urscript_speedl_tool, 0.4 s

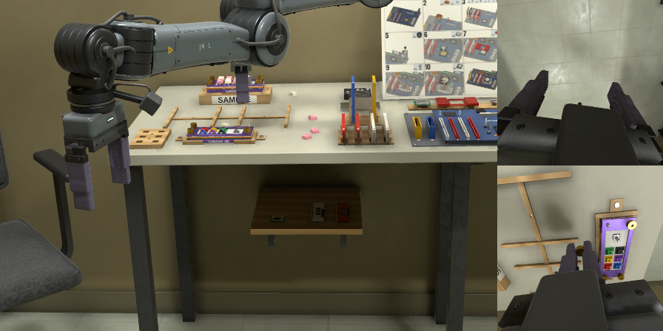R -39 534 1905, 0 100 0, 0 0 -100, 13. L -236 447 1134, 0 100 0, 37 0 93, 94. Base. Camera 616, -2 35 94, 100 5 0

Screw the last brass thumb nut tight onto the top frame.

speedl(in_tool([0.022, 0.124, 0.033, 0.00, 0.00, -1.22]), a=5) # right
rq_move(238) # right
speedl(in_tool([0.000, 0.000, 0.000, 0.00, 0.00, 0.00]), a=5) # left
rq_move(0) # left
set_base([0.000, 0.000, 0.000])
